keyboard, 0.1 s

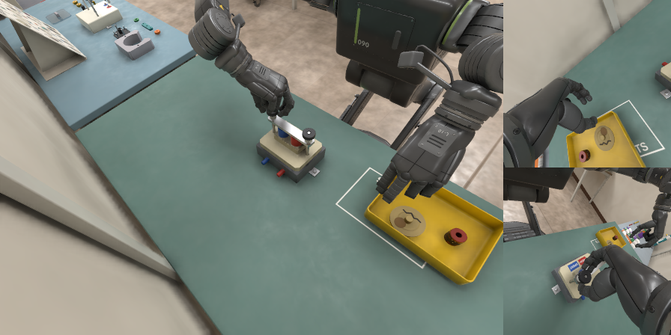R -7 462 477, 0 100 0, 96 0 -27, 31, tips 14 23 124, 24 69 125, 6 69 125, -11 43 56, -22 42 51. L 207 439 236, 0 100 0, 72 0 69, 34, tips 15 -22 125, 23 -71 126, 7 -72 126, -10 -40 66, -21 -39 59. Base. Camera 606, -11 83 55, 99 13 0

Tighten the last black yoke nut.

R> q11 z2 ring 1 -2 2 little -1 1 2
